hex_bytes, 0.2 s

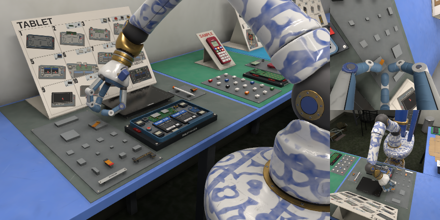R -188 377 741, -42 78 -46, -91 -32 28, 16, tips 0 -16 133, 14 8 133, -14 8 133. Base. Camera 419, 0 45 89, 100 1 0

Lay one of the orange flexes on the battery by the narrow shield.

7E67F980486683D768E3C800800800800800800800800800800800800
